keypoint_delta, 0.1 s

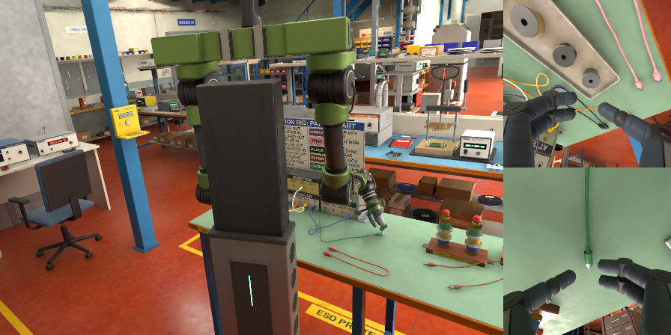R 497 800 1352, 28 96 3, -11 0 99, 27, tips 0 -23 129, 12 22 131, -12 22 130. L -89 727 1561, -3 96 28, -99 0 -11, 27, tips 0 22 129, 12 -21 131, -12 -22 131. Base. Camera 838, -3 33 94, 100 9 0

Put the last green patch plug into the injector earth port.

R500502500499500504500500495t500500500i500500500m500500500 L500500500496500499505500500t500500500i500500500m500500500 B500500500
